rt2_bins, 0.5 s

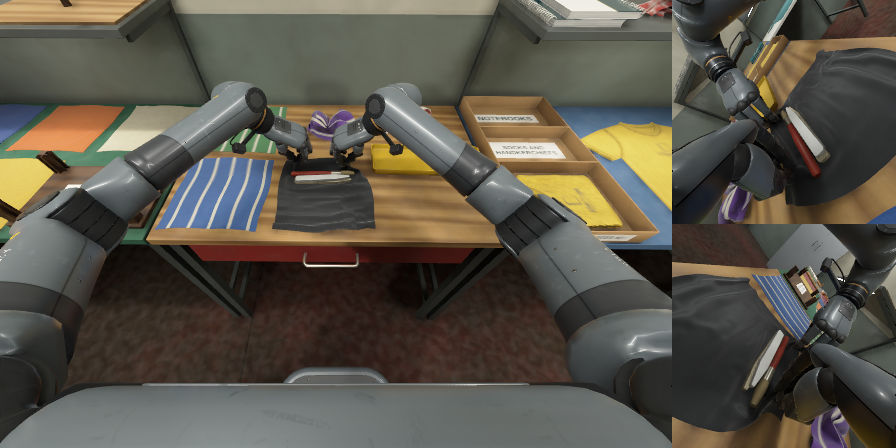R 680 -30 821, 28 1 -96, 1 100 1, 0, tips 17 45 120, 24 57 124, 6 56 123, -13 53 121. L 684 110 824, 28 0 -96, -3 100 -1, 0, tips 16 -44 121, 24 -57 124, 6 -55 123, -13 -53 121. Base. Head 0 55. Camera 123 0 1305, 57 0 -82, 0 -100 0

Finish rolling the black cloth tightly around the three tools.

0 116 127 133 130 96 123 255 128 128 128 128 128 128 128 128 128 128 128 128 114 128 132 129 96 128 255 128 128 128 128 128 128 128 128 128 128 128 128 128 128 128 128 128
